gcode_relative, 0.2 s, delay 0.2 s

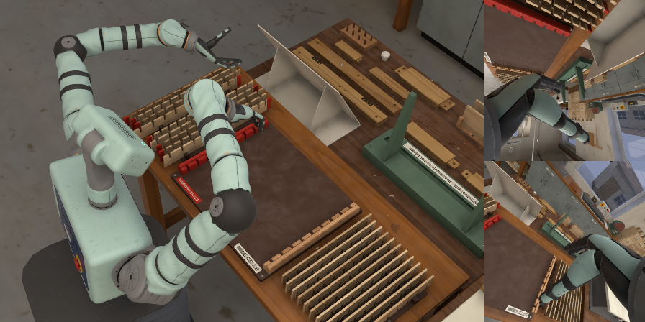R 405 3 418, 0 0 -100, 100 0 0, 81, tips 13 -10 103, 18 89 104, 3 90 105. L 582 401 317, 96 -21 19, -2 61 79, 81, tips 13 10 103, 18 -89 104, 3 -90 105. Base. Camera -51 -904 1585, 28 55 -78, 89 -46 0

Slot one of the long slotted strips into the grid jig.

T2 G91 G1 X-23.0 Y11.7 Z-53.5 A19.9 B7.1 C-12.0 S80.6
